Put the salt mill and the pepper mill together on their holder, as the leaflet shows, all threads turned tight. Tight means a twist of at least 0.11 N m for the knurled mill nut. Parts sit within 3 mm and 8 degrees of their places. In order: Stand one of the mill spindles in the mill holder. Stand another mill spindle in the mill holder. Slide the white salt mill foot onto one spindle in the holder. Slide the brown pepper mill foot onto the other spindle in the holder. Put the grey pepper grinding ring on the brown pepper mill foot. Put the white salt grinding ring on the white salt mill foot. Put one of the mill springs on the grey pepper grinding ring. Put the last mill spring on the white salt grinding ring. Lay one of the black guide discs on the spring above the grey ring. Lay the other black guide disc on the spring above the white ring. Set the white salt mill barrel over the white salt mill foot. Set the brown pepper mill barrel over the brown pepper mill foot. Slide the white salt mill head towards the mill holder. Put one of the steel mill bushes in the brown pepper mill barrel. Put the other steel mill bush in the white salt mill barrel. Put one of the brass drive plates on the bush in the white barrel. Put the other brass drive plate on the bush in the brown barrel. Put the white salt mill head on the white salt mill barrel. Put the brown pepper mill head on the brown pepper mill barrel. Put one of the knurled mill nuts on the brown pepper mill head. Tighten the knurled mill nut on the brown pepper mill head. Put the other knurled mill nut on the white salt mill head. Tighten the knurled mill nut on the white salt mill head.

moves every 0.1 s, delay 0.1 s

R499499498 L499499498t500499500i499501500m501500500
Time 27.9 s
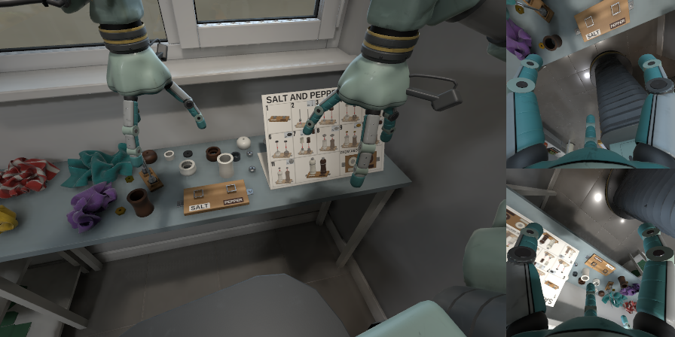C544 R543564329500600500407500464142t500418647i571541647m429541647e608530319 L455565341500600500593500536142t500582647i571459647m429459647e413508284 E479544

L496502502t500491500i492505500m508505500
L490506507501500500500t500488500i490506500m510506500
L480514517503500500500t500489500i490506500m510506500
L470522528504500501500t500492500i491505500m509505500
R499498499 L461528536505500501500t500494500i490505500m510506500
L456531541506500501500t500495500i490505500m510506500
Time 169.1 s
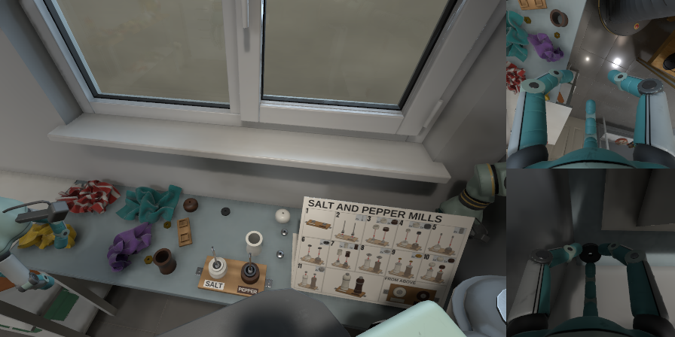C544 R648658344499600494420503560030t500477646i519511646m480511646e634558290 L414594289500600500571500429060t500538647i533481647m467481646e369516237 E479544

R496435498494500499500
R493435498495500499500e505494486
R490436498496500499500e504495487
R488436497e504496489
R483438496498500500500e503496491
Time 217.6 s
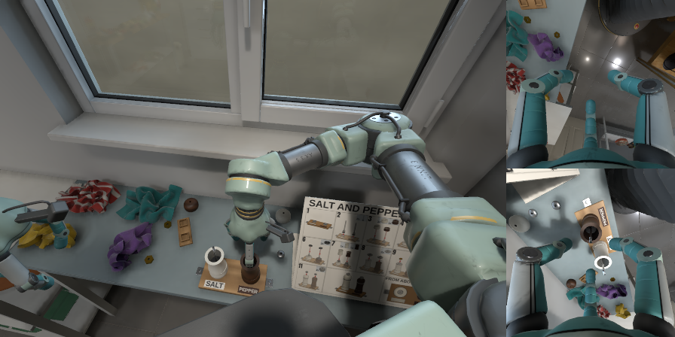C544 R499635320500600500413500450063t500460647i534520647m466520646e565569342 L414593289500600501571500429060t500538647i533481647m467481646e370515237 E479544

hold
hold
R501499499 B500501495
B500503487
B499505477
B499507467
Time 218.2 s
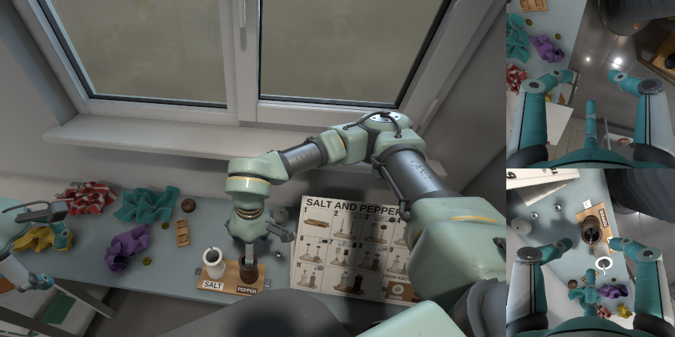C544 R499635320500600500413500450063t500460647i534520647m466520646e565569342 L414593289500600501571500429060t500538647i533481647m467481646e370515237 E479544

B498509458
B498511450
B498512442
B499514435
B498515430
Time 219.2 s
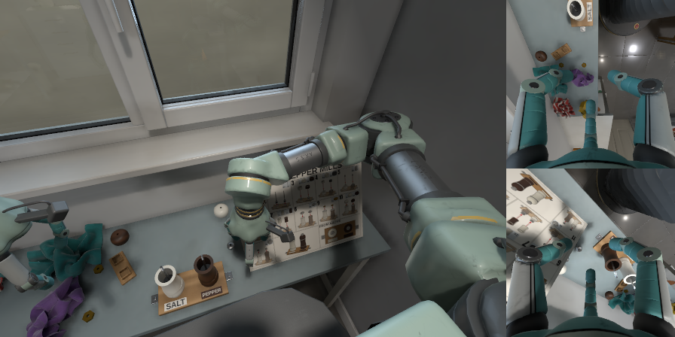C544 R499635320500600500413500450063t500460647i534520647m466520646e565569342 L414593289500600500571500429060t500538647i533481647m467481646e370515237 E479544

B498518417
B498517419
B498516423
B498515428
B498514433
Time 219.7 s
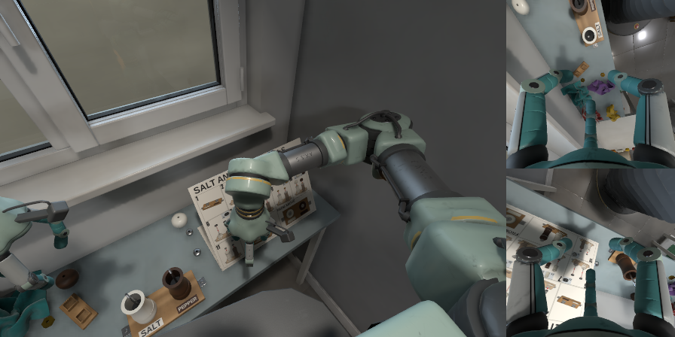C544 R499635320500600500413500450063t500460647i534520647m466520646e566569342 L414593289500600500571500429060t500538647i533481647m467481646e370515237 E479544

B498513439
B498512446
B499510454
B499508463
B499506472
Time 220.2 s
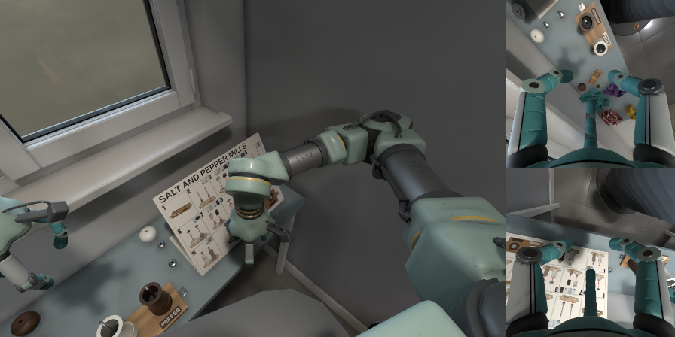C544 R499635320500600500413500450063t500460647i534520647m466520646e565569343 L414593289500600500571500429060t500538647i533481647m467481646e371515236 E479544

B499504481
hold
hold
hold
hold
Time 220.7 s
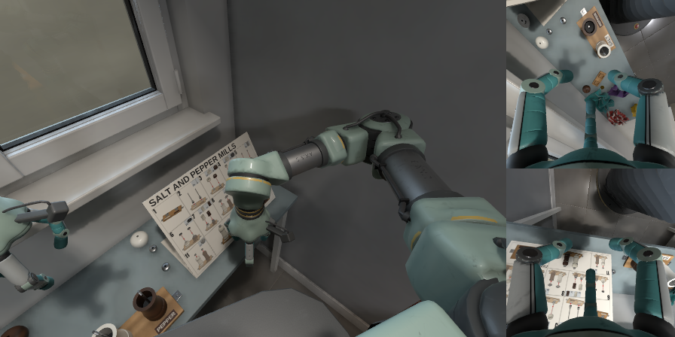C544 R499635320500600500413500450063t500460647i534520647m466520646e565569342 L414593289500600501571500429060t500538647i533481647m467481646e370515237 E479544

hold
R501502499 L501502499
R501507499e500509500 L501507499e500509502
R501516499e500517500 L501516499e501518502
R501525499e500526500 L501525499e501527502
R501532499e500532500 L501532499e500532503
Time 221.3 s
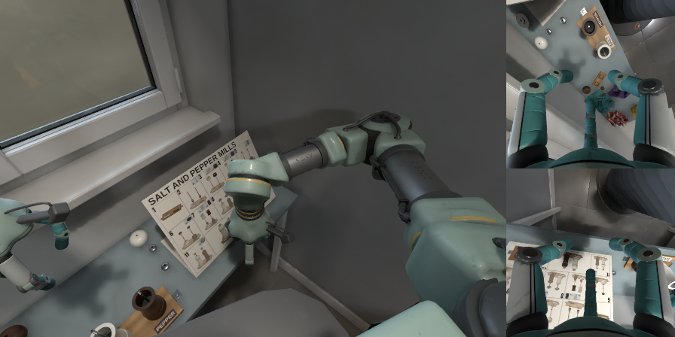C544 R499636320500600500413500450063t500460647i534520647m466520646e565570342 L414594289500600501571500429060t500538647i533481647m467481646e370516237 E479544

R501532499e500533500 L501532499e500532503
R501531499e500532500 L501531499e500531503
R501528499e500530500 L501528499e500530502
R501528499e500530500 L501528499e500530502
R501528499e500529500 L501528499e500530502
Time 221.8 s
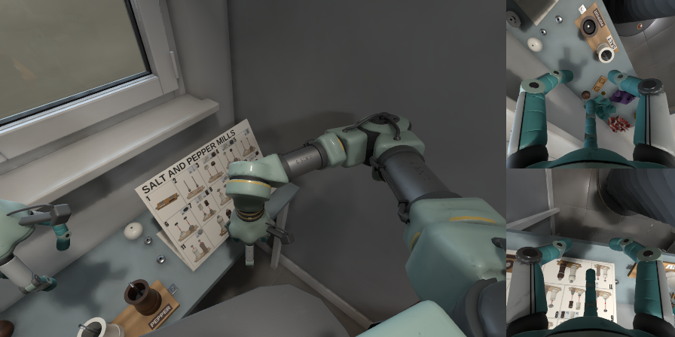C544 R499636320500600500413500450063t500460647i534520647m466520646e565570342 L414595289500600501571500429060t500538647i533481647m467481646e370516237 E479544

R500528499e500529500 L501527499e500530502
R500527500e500528500 L501527499e500529502
R500525500e500527500 L501525499e501527502
R501522499e500525500 L501523499e501526501
R501517499e500521501 L501517499e502522500
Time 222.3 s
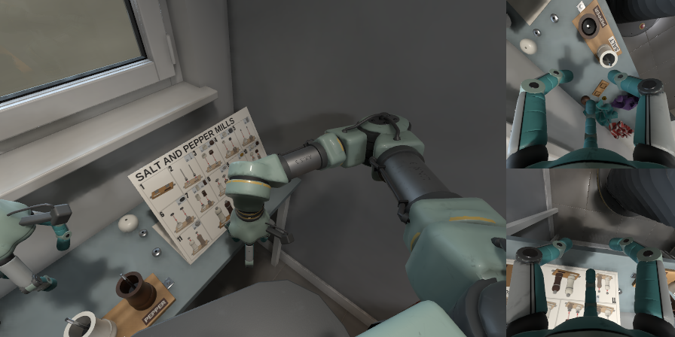C544 R499636320500600500413500450063t500460647i534520647m466520646e565570342 L414595289500600501571500429060t500538647i533481647m467481646e370516237 E479544

hold
hold
hold
hold
hold
hold
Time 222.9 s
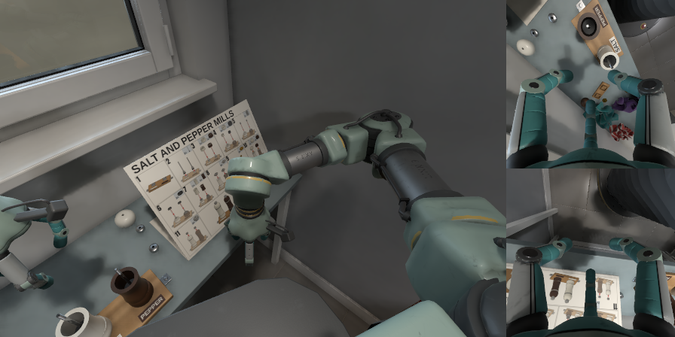C544 R499634320500600500413500450063t500460647i534520647m466520646e565569342 L414593289500600501571500429060t500538647i533481647m467481646e370515237 E479544

E510502
E535507
E569513
E601519
E620523
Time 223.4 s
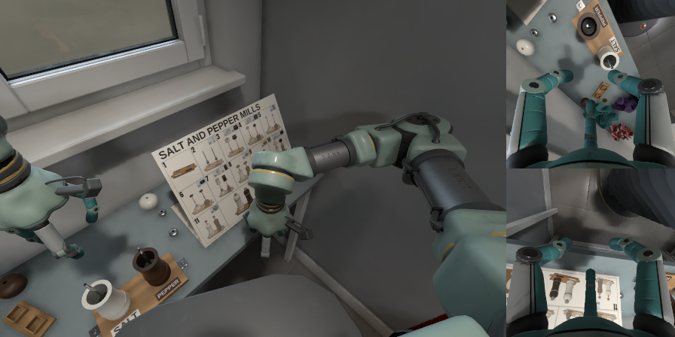C547 R520634319500600500404500471063t500460647i534520647m466520646e589568325 L430592308500600501553500415060t500538647i533481647m467481646e375514267 E492547

E622523
E604520
E571513
hold
hold
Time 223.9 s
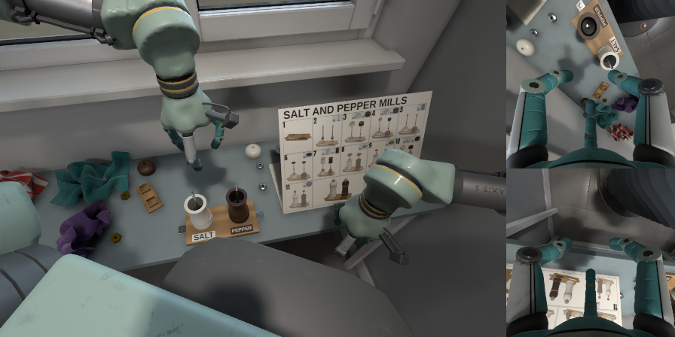C552 R560632300500600500402500520063t500460647i534520647m466520646e624566273 L475591334500600500506500400060t500538647i533481647m467481646e408513324 E520552

hold
hold
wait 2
L500504505501502498500t500501500i501500500m499499500
L503510512501504497500t500507500i506497500m494496500
L513521524502505497500
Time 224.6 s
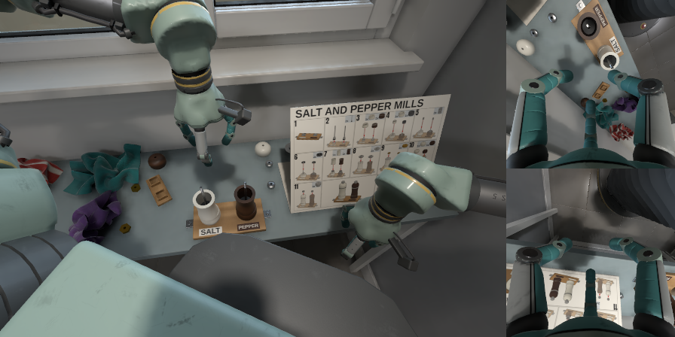C552 R561632299500600500402500522063t500460647i534520647m466520646e624566271 L477591335501600501504501400061t500538647i533481647m467481646e409514326 E521552

L524530535503505498500
L535537542504505500500m498499500
L540539545504504502500
L540541546505505502500
L537542547506507501500
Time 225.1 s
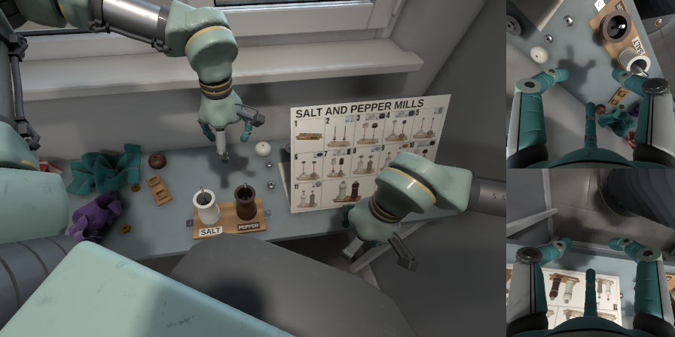C552 R561632299500600500402500522063t500460647i534520647m466520646e624566271 L488604350502600504497504400073t500544647i538478647m462478646e425521336 E521552

L531543549508510500500
L525544551509512499500
L521545553511514499500
L520545554512514499500
L524541551511510500500
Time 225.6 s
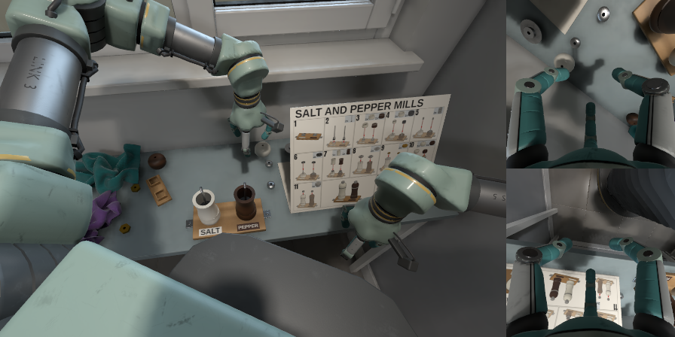C552 R561632299500600500402500522063t500460647i534520647m466520646e624566271 L500622371503599514483515403073t500545647i538478647m462478646e439533343 E521552

L528535545510505502500
L524527531507501502500
L517519517
L508511507503499500500
hold
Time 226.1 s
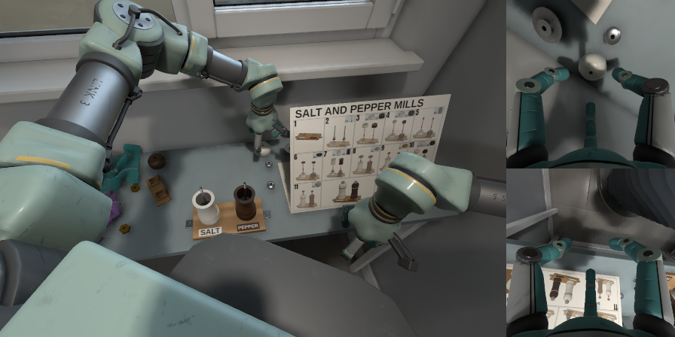C552 R561632299500600500402500522063t500460647i534520647m466520646e624566271 L508635386502597524476524406073t500545647i538478647m462478646e451543345 E521552

L501500500501499500500
L500499499
hold
hold
hold
